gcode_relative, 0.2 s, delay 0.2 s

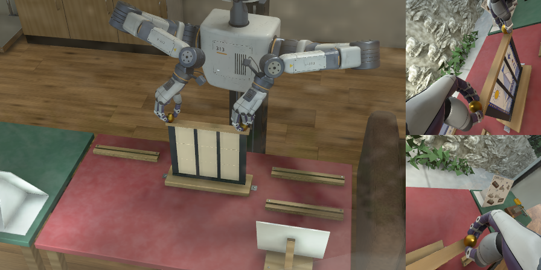R 518 -93 298, 0 1 -100, 74 -67 -1, 20, tips 14 29 124, 23 65 125, 7 63 125, -10 42 56, -22 42 51. L 480 162 299, 0 1 -100, -86 51 1, 20, tips 17 -29 124, 23 -63 125, 6 -65 125, -10 -42 56, -22 -42 51. Base. Camera 1814 577 1419, -71 -30 -64, -36 93 -4

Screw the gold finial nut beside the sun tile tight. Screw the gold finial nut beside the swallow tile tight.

T1 G91 G1 X-0.2 Y-0.3 Z0.1 A0.0 B-0.1 C-21.5 S5.2
T1 M100 (thumb) 1.0 -0.1 -0.1
T1 M100 (ring) -0.3 1.2 -0.6
T2 G91 G1 X0.2 Y0.4 Z0.0 A0.2 B0.2 C-21.5 S4.5
